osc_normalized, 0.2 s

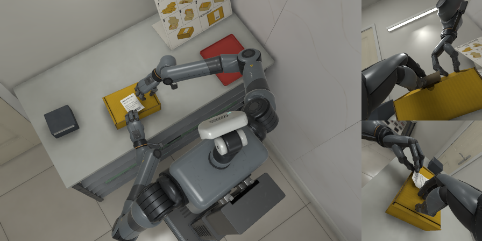R 540 -50 96, 1 5 -100, 24 97 6, 21, tips 17 27 124, 25 65 124, 6 65 125, -14 66 121. L 496 52 105, 82 -36 -44, -47 1 -88, 0, tips 16 -42 123, 24 -53 125, 6 -53 123, -13 -48 120. Base. Camera -35 257 1572, 24 -23 -94, -61 -79 4

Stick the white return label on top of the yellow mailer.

[0.000, 0.000, 0.000, 0.000, 0.000, 0.000, 0.45, 0.000, 0.000, 0.000, 0.000, 0.000, 0.000, 0.000, 0.000, 0.000, 0.000, 0.000, 0.000, 0.000, 0.000, 0.000, 0.000, 0.000, 0.000, 1.00, -0.001, 0.007, 0.006, 0.000, 0.006, 0.001, 0.000, 0.000, 0.000, 0.000, 0.000, 0.000, 0.000, 0.000, 0.000]
